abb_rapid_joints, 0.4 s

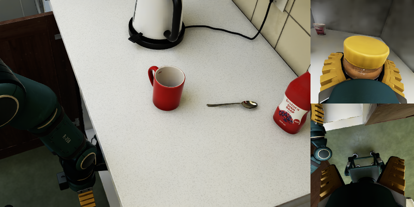R joints -32 56 -19 115 -9 18 29, 464 -25 231, 0 0 -100, 0 -100 0, 87. L joints 48 105 35 78 -48 -60 134, 656 169 63, 99 -3 -10, -3 -100 0, 71. Torso joints 46. Camera 414 -500 1143, 29 59 -76, 93 -36 7
T_ROB_R: MoveAbsJ [-32.2,56.4,-19.4,114.5,-8.9,18.0,28.9], vmax, fine, tool0;
T_ROB_R: g_MoveTo 87.0;
T_ROB_L: MoveAbsJ [48.5,105.4,34.8,78.1,-48.4,-60.3,134.0], vmax, fine, tool0;
T_ROB_L: g_MoveTo 71.3;
Set_torso [45.7];

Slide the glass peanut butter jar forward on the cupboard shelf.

T_ROB_L: MoveAbsJ [48.5,105.3,34.8,78.2,-48.2,-60.3,133.7], vmax, fine, tool0;
T_ROB_L: g_MoveTo 87.2;
